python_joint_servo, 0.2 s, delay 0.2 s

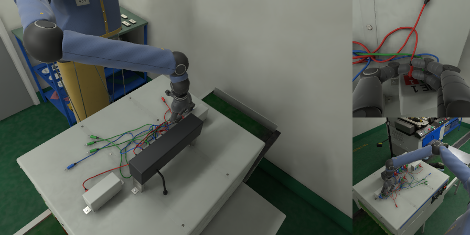R joints 96 24 -107 86 -63 15 62, 846 -13 26, -5 25 -97, -3 97 26, 2, tips 0 -14 160, 15 10 161, -15 12 161. Torso joints 932. Base. Camera 1302 -660 887, -41 54 -74, 73 68 9
arm.servo_j([1.672, 0.417, -1.874, 1.498, -1.105, 0.266, 1.086])
arm.gripper.move(0.002)
arm.move_thumb(0.000, -0.014, 0.160)
arm.move_index(0.015, 0.010, 0.161)
arm.move_middle(-0.015, 0.012, 0.161)
torso.move(0.932)
base.move(0.000, 0.000, 0.000)

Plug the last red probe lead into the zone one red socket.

arm.servo_j([1.670, 0.404, -1.877, 1.463, -1.107, 0.277, 1.067])
arm.gripper.move(0.000)
arm.move_thumb(0.000, 0.007, 0.145)
arm.move_index(0.015, -0.007, 0.150)
arm.move_middle(-0.015, -0.006, 0.150)
